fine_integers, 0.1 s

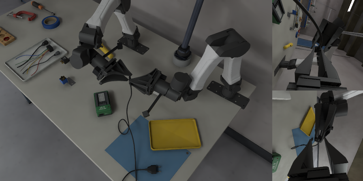R 397 -43 1002, -6 91 -42, -20 40 89, 37. L 406 -13 992, 16 -98 15, 10 16 98, 17. Camera 847 389 1713, -46 -40 -79, -63 78 -3
39739,-4338,100231,-3040,25839,16580,3733,40634,-1341,99214,14098,2055,276,1690

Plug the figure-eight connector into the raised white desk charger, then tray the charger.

39418,-5434,100478,-3080,25913,16632,3733,40615,-1340,99203,14109,2048,270,690
